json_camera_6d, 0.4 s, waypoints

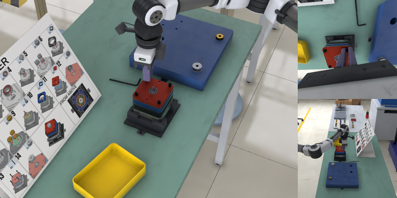R -3 -69 1300, -1 69 73, 28 -70 66, 9. Camera 1024, 1 -68 -73
{"arm": {"position": [-0.003, -0.069, 1.300], "rotation": [-0.960, -0.209, 0.184, 0.279, -0.696, 0.662], "gripper": 0.009}}

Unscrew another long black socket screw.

{"arm": {"position": [-0.003, -0.069, 1.301], "rotation": [-0.939, 0.248, -0.239, -0.344, -0.685, 0.642], "gripper": 0.024}}
